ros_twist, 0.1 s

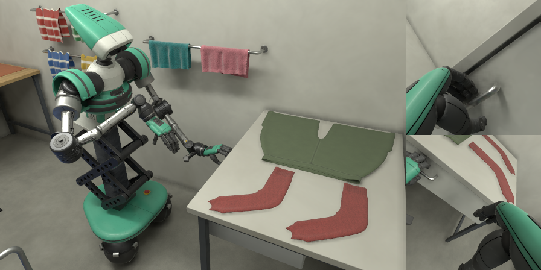R 480 -131 277, 0 0 -100, 100 0 0, 96, tips 15 -12 123, 21 106 124, 4 106 125, -13 107 122, -28 104 102. L 687 80 107, 83 -1 -56, -56 0 -83, 41, tips 15 -19 124, 21 -74 125, 4 -74 125, -12 -75 122, -28 -78 110. Base. Camera 1174 -1045 976, -42 76 -50, 88 47 -4

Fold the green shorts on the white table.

right_twist: {linear: {x: 0.000, y: 0.000, z: 0.000}, angular: {x: 0.00, y: 0.00, z: 0.00}}
right_gripper: {position: 0.096}
right_thumb: {thumb_x: 0.000, thumb_y: 0.000, thumb_z: 0.000}
right_index: {index_x: 0.000, index_y: 0.000, index_z: 0.000}
right_middle: {middle_x: 0.000, middle_y: 0.000, middle_z: 0.000}
right_ring: {ring_x: 0.000, ring_y: 0.000, ring_z: 0.000}
right_little: {little_x: 0.000, little_y: 0.000, little_z: 0.000}
left_twist: {linear: {x: 0.000, y: 0.000, z: 0.000}, angular: {x: 0.00, y: 0.00, z: 0.00}}
left_gripper: {position: 0.032}
left_thumb: {thumb_x: 0.000, thumb_y: 0.000, thumb_z: 0.000}
left_index: {index_x: 0.000, index_y: 0.010, index_z: 0.000}
left_middle: {middle_x: 0.000, middle_y: 0.009, middle_z: 0.000}
left_ring: {ring_x: 0.000, ring_y: 0.010, ring_z: 0.000}
left_little: {little_x: 0.000, little_y: 0.000, little_z: 0.000}
cmd_vel: {linear: {x: 0.000, y: 0.000}, angular: {z: 0.00}}
